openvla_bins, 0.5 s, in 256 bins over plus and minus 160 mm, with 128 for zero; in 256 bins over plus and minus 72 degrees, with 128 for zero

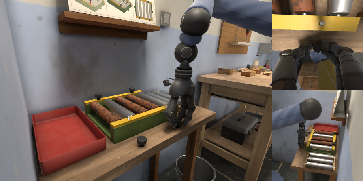R 168 121 563, -2 96 28, 81 -15 57, 28, tips 0 -28 176, 15 22 177, -15 23 178. Base. Camera 298, 2 -96 -27

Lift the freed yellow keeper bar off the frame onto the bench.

128 117 125 128 128 128 65 128 128 128 128 130 129 128 129 128 128 128 128
